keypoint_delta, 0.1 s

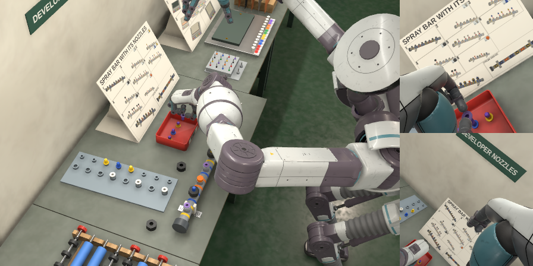R 63 897 1357, 0 100 0, -99 0 10, 119, tips 21 -14 152, 30 130 154, 6 130 155. L -17 1298 1283, -7 100 2, 94 7 -35, 5, tips 24 -40 133, 27 -74 136, 9 -56 79. Base. Camera 1398, 3 73 68, 100 -4 0

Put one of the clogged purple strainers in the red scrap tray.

R500500500t500500500i500500500 L500528500496500502504500498t501495498i501505497m500500500 B500500500
